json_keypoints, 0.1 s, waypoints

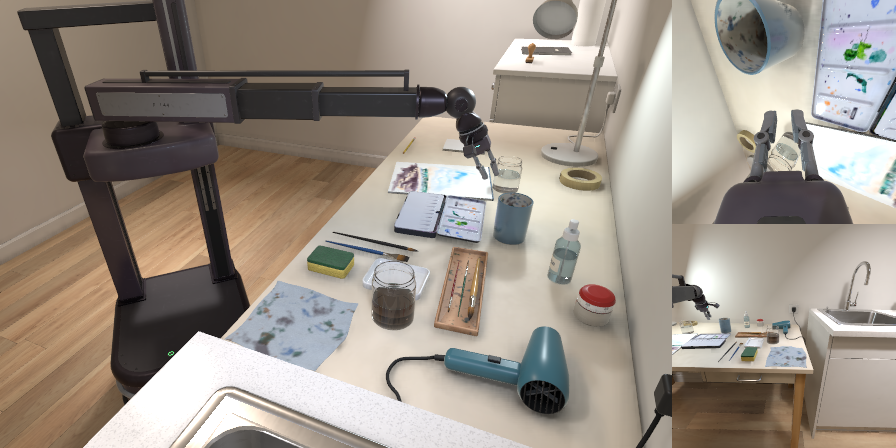R 536 843 137, 31 36 -88, -56 -68 -47, 16. Camera 1394 127 623, -81 28 -51, 35 94 -3
{"arm": {"points": [499.8, 800.3, 242.9, 546.7, 855.6, 145.6, 526.2, 831.1, 128.5]}}

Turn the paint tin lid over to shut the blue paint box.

{"arm": {"points": [499.7, 799.2, 205.2, 546.3, 855.4, 108.3, 526.3, 831.3, 91.3]}}
